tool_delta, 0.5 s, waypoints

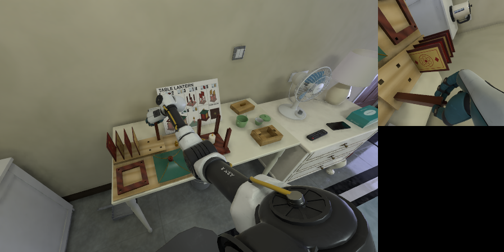R -189 583 642, -18 83 53, -95 0 -32, 14, tips 16 32 124, 23 61 125, 7 61 125, -10 40 62, -20 38 57. Base. Head -34 43. Camera 752, 0 69 73, 100 0 0

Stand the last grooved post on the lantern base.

R474495454506500508486t501511497i499495499m500496498r500500500l500501500 B500500500
